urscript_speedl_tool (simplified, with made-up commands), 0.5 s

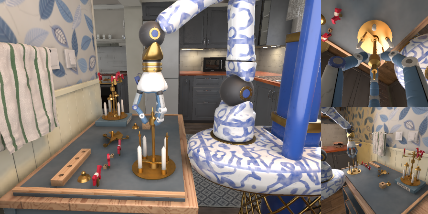R -26 187 580, -1 100 0, 100 1 10, 31, tips 0 -24 147, 21 12 147, -20 11 146. Camera 1191, 0 25 97, 100 1 0

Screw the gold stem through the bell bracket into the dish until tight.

speedl(in_tool([0.001, 0.000, 0.001, 0.00, 0.00, -0.02]), a=5)
rq_move(215)
set_thumb([0.000, 0.008, 0.000])
set_index([-0.010, -0.004, 0.000])
set_middle([0.008, -0.004, 0.000])
